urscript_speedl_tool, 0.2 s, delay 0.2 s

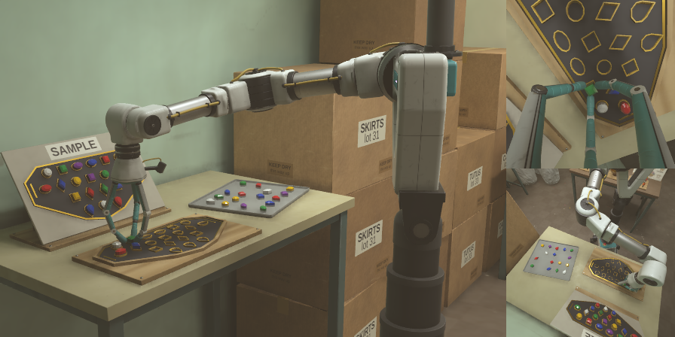R -298 540 1533, 0 100 0, -12 0 -99, 20, tips 0 -16 199, 14 7 199, -15 9 200. Base. Camera 569, 0 23 97, 100 0 0

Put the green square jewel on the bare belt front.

speedl(in_tool([0.017, -0.008, -0.051, 0.00, 0.00, 0.00]), a=5)
rq_move(216)
set_thumb([0.000, -0.016, 0.001])
set_index([0.015, 0.013, 0.001])
set_middle([-0.016, 0.009, 0.001])
set_base([0.000, 0.000, 0.00])
